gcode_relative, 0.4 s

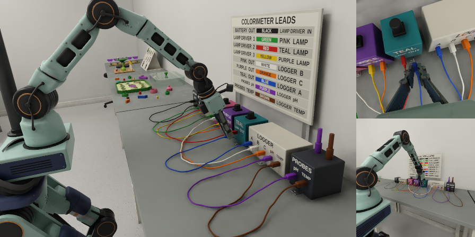R 681 -71 841, 42 -1 -91, -2 -100 0, 13. Base. Camera 233 -973 1266, 25 91 -33, 95 -29 -7

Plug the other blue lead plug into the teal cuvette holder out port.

G91 G1 X5.2 Y-5.1 Z-1.6 A0.0 B0.0 C0.0 S0.0
